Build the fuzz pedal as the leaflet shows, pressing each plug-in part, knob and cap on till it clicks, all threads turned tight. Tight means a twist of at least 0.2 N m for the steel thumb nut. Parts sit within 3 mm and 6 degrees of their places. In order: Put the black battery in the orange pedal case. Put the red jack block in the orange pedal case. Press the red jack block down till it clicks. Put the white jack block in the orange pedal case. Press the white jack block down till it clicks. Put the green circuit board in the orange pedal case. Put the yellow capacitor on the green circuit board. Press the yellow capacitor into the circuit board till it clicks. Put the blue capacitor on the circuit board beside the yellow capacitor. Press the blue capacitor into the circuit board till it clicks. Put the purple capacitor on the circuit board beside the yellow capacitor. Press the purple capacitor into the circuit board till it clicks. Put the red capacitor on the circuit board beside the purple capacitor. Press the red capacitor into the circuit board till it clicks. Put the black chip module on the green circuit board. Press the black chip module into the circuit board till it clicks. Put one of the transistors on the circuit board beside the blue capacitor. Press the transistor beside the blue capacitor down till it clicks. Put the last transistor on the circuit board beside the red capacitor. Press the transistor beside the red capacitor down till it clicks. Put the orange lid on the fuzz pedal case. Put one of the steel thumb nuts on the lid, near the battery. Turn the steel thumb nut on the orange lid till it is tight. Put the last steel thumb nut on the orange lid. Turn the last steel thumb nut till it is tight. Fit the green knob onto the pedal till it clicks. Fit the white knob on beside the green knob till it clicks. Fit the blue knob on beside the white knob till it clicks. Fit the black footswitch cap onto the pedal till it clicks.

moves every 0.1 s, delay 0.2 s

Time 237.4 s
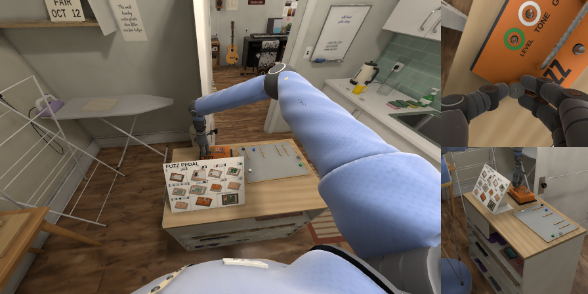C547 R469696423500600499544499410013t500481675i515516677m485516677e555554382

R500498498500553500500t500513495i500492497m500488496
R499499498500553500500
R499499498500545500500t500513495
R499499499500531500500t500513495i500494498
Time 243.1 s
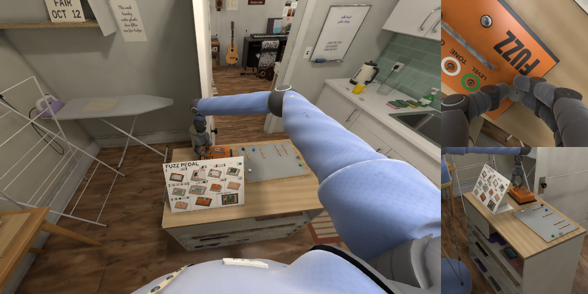C547 R469696423501600500422501437010t500482675i515507676m485521678e561573381

R495499502501509501500t500516493
R495499502500509500500m500484494
R495499502500509500500t500516494i500494497
R495499502500509500500e495500500
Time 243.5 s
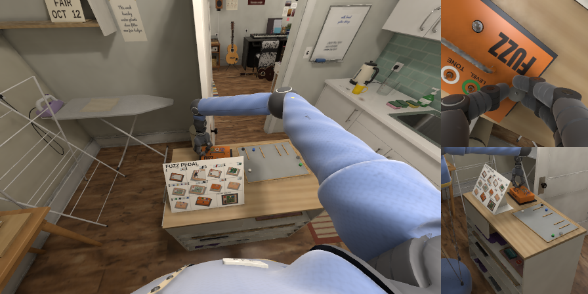C547 R470696423501600500415501447009t500482675i515506675m485521678e561574381

R499499498500498500500e500500500
Re500502500
hold
hold
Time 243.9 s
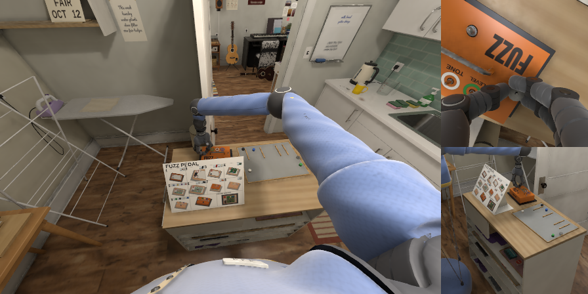C547 R470696422501600500414501450006t500482675i515501673m485520678e562574380

hold
R499498498
hold
Rt500514494m500485495
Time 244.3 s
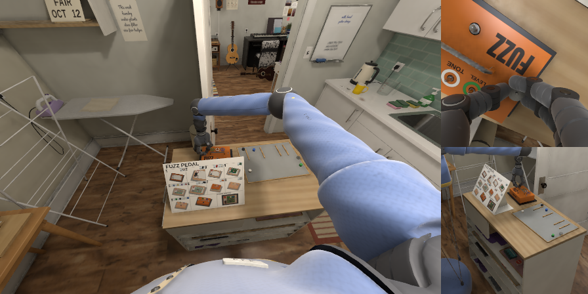C547 R470696422501600499414501450006t500482675i515501673m485521678e562574380

hold
hold
Rt500515494i500498500m500483494
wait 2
Rt500514494m500485495
Rt500506498i500499500m500493498
Rt500499500i500501500m500501500e496495501
Rt500498500i500502500m500502500
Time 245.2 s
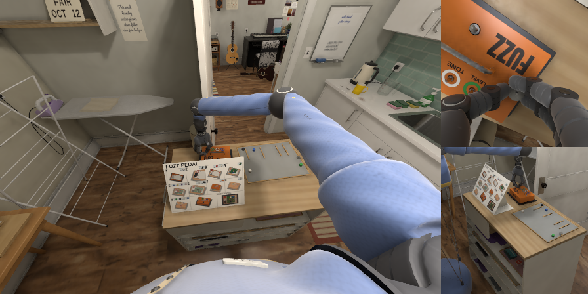C547 R470696422501600500414500450006t500482676i515501673m485521679e563574380

R499499499t500497500i500504501m500503500
Rt500497500i500506501m500503500
Rt500497499i500506501m500503499
Ri500507501m500503499
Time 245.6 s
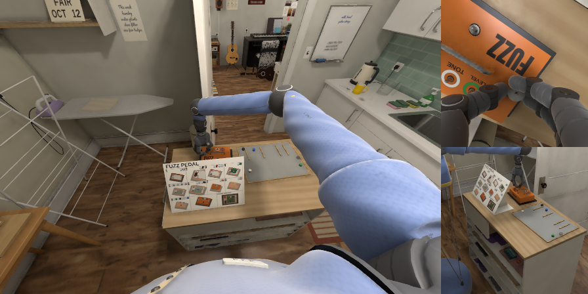C547 R470696422501600500414501450012t500478676i515501672m485525679e562572381

Rt500501500i500507502m500502500
R498499499i500507502m500499500
Ri500507503m500497500
Ri500508503m500497500e495497501
R498498500i500508504
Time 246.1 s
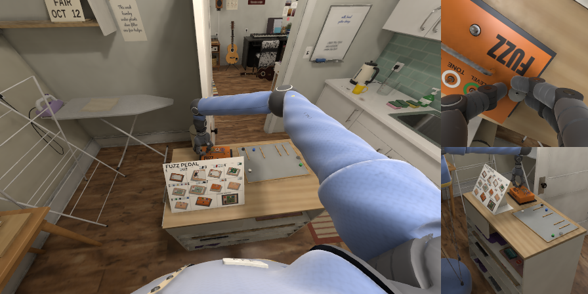C547 R470696422501600500414501450015t500478676i515504671m485526678e562572380

R498490500e498491501
R498479499i500508504e499487502
R503467499t500496500i500519504m500502500e504471503
R511460499500499500500t500495501i500514503m500502500e507449503
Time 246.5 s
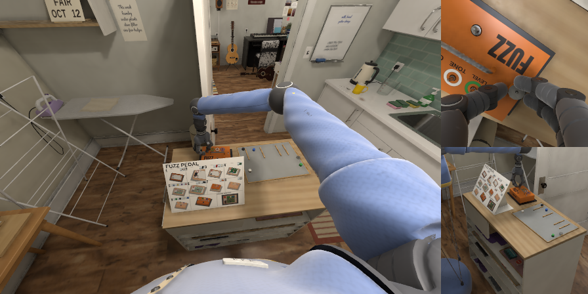C547 R470692422501600500414501449017t500478676i515511675m485524678e562567381

R527470499500496500500t500495501e518455502
R543488499499493500500i500504501e533478498
R554503499499491500500e543496496
R556506500499491500500e544498494
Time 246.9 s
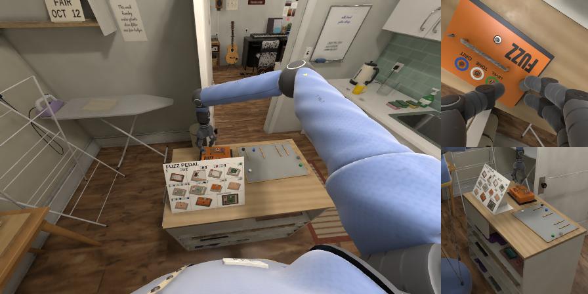C547 R482681422501600500417501445030t500473677i515525678m485526678e572551382

R555506499500491500500i500501500
R553506498500492500500
R553504499500492500500
R554505499500491499500e542506488
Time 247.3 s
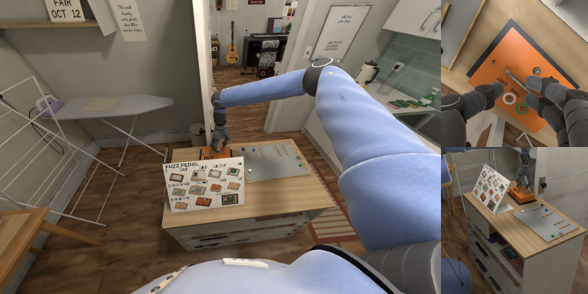C547 R505684422500600500425500434030t500473677i515526678m485526678e592549378

R554505499500491499500e541505487
R554506499499492500500e539502486
R554506500500492500500e538499485
R554505500500491500500
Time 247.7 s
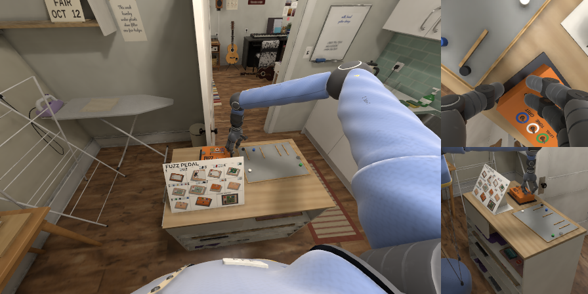C547 R529687423500600500434500425031t500473677i515526678m485526678e610550372

R553505499500491500500
R553505499500492500500
R554505498500492500500e531498482
R554504499500491500500
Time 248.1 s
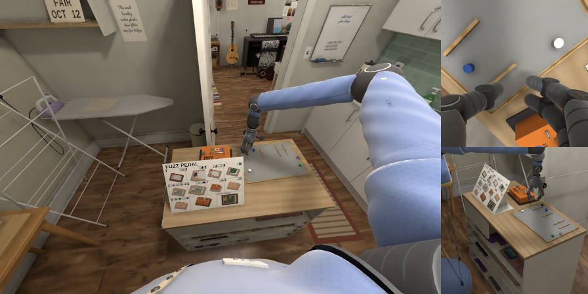C547 R549690423500600500443500418031t500473677i515526678m485526678e623549366

R553505499500491500500
R554506499500492499500
R554505499501492499500e525499482
R553504500501492500500e525502481
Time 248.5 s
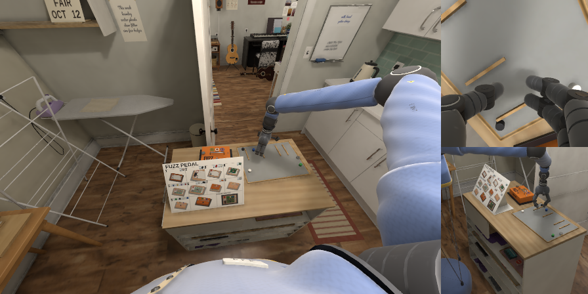C547 R573693424500600500455499411031t500473677i515526678m485526678e636548358

R554504499500492500500e527512479
R554505499500491500500e524514479
R554506499500491499500e519508482
R554505499500492499500e516504486
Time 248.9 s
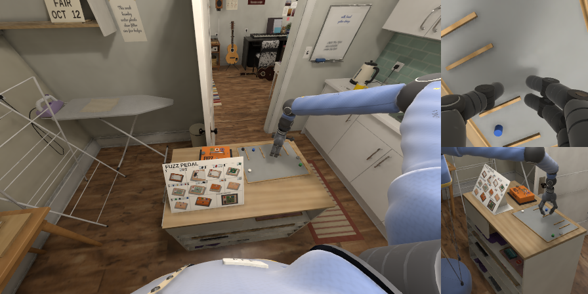C547 R600696424499600500468500405031t500473677i515526678m485526678e651550346

R553505498500492500500e516508485
R554503500501492500500
R550505499501492499500
R545504499501493499500e511515489
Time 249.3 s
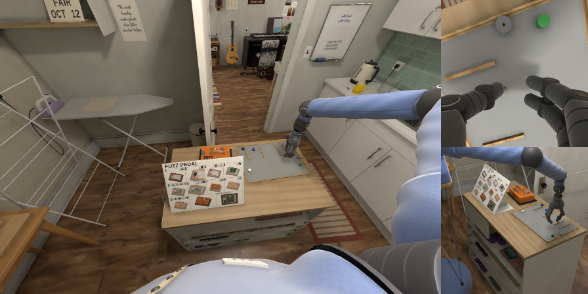C547 R624699425499600500480499402031t500473677i515526678m485526678e658552339

R534502500501494500500e508513492
R524502498500496500500e503509496
R512499499
hold
